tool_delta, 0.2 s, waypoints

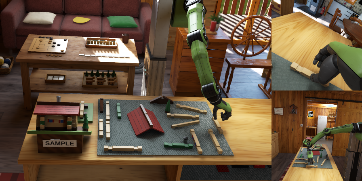R 528 968 1503, -2 99 15, 99 1 10, 26, tips 15 26 124, 24 68 125, 6 68 125, -10 40 66. Base. Camera 1036, 4 49 87, 100 -8 0

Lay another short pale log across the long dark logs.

R499500517500494500499t500501500i500500500m500500500r500500500 B500500500
